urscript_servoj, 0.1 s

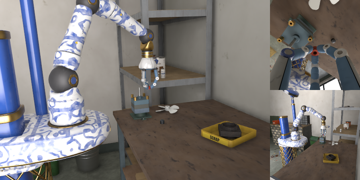R joints -46 23 -25 102 11 57 93, 463 199 173, 1 0 -100, 23 -97 0, 12, tips 0 -14 146, 12 6 146, -13 8 146. Torso joints 513. Base. Camera 117 -959 420, 22 95 -21, 97 -24 -5
servoj([-0.8068, 0.4066, -0.4362, 1.7799, 0.2005, 0.9923, 1.6293])
rq_move(233)
set_thumb([0.000, -0.014, 0.146])
set_index([0.012, 0.006, 0.146])
set_middle([-0.013, 0.008, 0.146])
set_torso([0.513])
set_base([0.000, 0.000, 0.0000])

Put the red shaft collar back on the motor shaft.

servoj([-0.8938, 0.3614, -0.4260, 1.7618, 0.1721, 1.0528, 1.7433])
rq_move(254)
set_thumb([0.000, 0.005, 0.135])
set_index([-0.014, -0.005, 0.128])
set_middle([0.012, -0.008, 0.127])
set_base([0.000, 0.000, 0.0001])
